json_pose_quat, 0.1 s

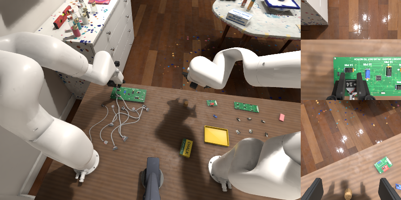R 470 -223 160, 44 -24 -87, -49 -87 0, 89. L 496 241 83, 25 -2 -97, -9 -100 -1, 19. Camera -89 4 796, 56 3 -83, 6 -100 0
{"right": {"position": [0.470, -0.223, 0.160], "rotation": [0.064, 0.935, -0.243, 0.251], "gripper": 0.089}, "left": {"position": [0.496, 0.241, 0.083], "rotation": [0.004, 0.991, -0.047, 0.129], "gripper": 0.019}}

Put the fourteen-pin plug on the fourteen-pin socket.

{"left": {"position": [0.497, 0.247, 0.075], "rotation": [0.003, 0.990, -0.043, 0.133], "gripper": 0.000}}
